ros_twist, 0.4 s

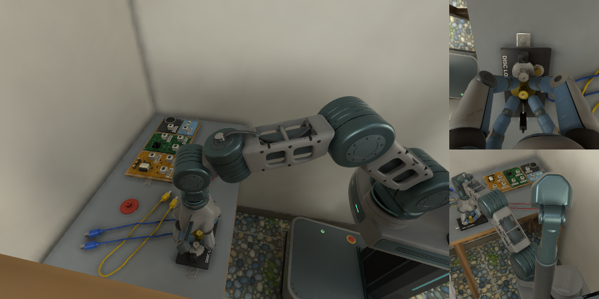R 613 326 44, 0 0 -100, 80 -60 0, 30, tips 0 -25 157, 24 0 157, 0 24 157, -25 0 157. Base. Camera 482 568 596, 20 -72 -67, -95 -30 3

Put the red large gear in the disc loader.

twist: {linear: {x: 0.001, y: 0.000, z: 0.039}, angular: {x: 0.00, y: 0.00, z: 0.00}}
gripper: {position: 0.034}
thumb: {thumb_x: 0.000, thumb_y: 0.000, thumb_z: 0.000}
index: {index_x: 0.000, index_y: 0.000, index_z: 0.000}
middle: {middle_x: 0.000, middle_y: 0.000, middle_z: 0.003}
ring: {ring_x: 0.005, ring_y: 0.000, ring_z: 0.001}
cmd_vel: {linear: {x: 0.000, y: 0.000}, angular: {z: 0.000}}
